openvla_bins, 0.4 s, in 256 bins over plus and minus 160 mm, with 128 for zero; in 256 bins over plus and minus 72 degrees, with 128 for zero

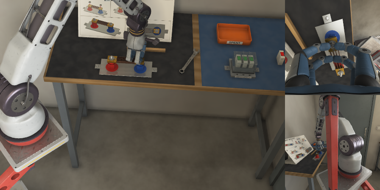R -25 -150 1626, -3 62 78, -28 75 -60, 8, tips 18 -12 130, 18 12 130, -18 7 128, -18 -6 129. Base. Camera 2095, 3 -62 -78

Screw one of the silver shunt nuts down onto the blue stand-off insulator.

129 125 130 127 143 147 20 128 124 129 128 135 131 128 131 129 128 125 129 128 128 128
